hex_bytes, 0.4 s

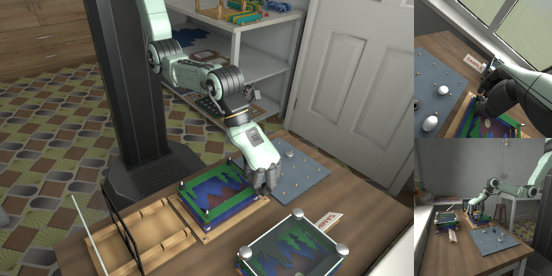R 130 513 485, 0 100 0, 59 0 -81, 20, tips 20 36 148, 30 75 150, 8 76 150, -13 49 78. Base. Camera 1304, 0 61 79, 100 -1 0

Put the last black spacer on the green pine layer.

8AA7906927FF801965D3D8008008008008008008008008008007FF80F800800800
